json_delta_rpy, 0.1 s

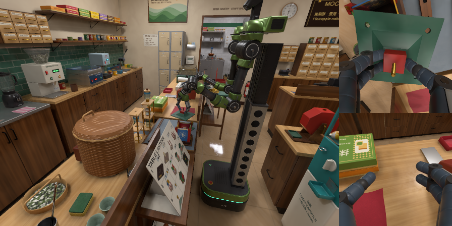R 571 -337 1139, 82 -24 -53, -20 -97 14, 65, tips 0 -42 145, 12 41 146, -12 41 146. L 467 283 1117, -3 0 -100, 91 -42 -3, 28, tips 0 21 144, 12 -24 146, -12 -24 146. Base. Camera 333 1383 1611, 19 -89 -42, -98 -22 1

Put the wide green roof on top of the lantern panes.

{"left": {"position": {"x": -4.5, "y": 12.4, "z": -7.7}, "rotation": {"roll": 0.0, "pitch": 0.0, "yaw": 5.0}, "grip": 0.11}}
